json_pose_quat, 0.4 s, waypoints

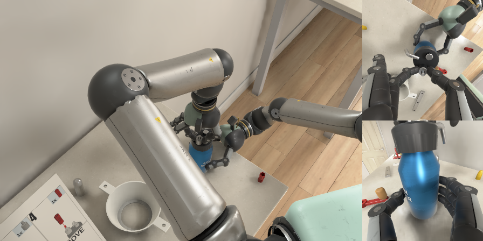R 529 125 53, -29 95 -9, 96 29 0, 62, tips 0 -42 144, 23 38 146, 0 38 146, -23 38 146. L 514 146 177, 1 0 -100, -54 -84 0, 13, tips 0 17 144, 23 -84 143, 0 -14 146, -23 -79 145. Base. Camera -87 417 1139, 56 -20 -80, -28 -96 4
{"right": {"position": [0.529, 0.125, 0.053], "rotation": [0.541, -0.440, -0.594, -0.400], "gripper": 0.062, "thumb": [0.000, -0.042, 0.144], "index": [0.023, 0.038, 0.146], "middle": [0.000, 0.038, 0.146], "ring": [-0.023, 0.038, 0.146]}, "left": {"position": [0.514, 0.146, 0.177], "rotation": [0.001, 0.960, -0.280, 0.003], "gripper": 0.013, "thumb": [0.000, 0.017, 0.144], "index": [0.023, -0.084, 0.143], "middle": [0.000, -0.014, 0.146], "ring": [-0.023, -0.079, 0.145]}, "base": [0.000, 0.000, 0.000]}

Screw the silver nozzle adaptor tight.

{"right": {"rotation": [0.542, -0.441, -0.594, -0.398], "gripper": 0.048, "thumb": [0.000, -0.008, 0.135], "index": [0.023, 0.019, 0.143], "middle": [0.000, 0.019, 0.143], "ring": [-0.023, 0.019, 0.143]}, "left": {"position": [0.513, 0.146, 0.177], "rotation": [0.002, 0.960, -0.279, 0.003], "gripper": 0.020, "thumb": [0.000, 0.022, 0.144], "index": [0.023, -0.085, 0.143], "middle": [0.000, -0.019, 0.146], "ring": [-0.023, -0.082, 0.143]}}
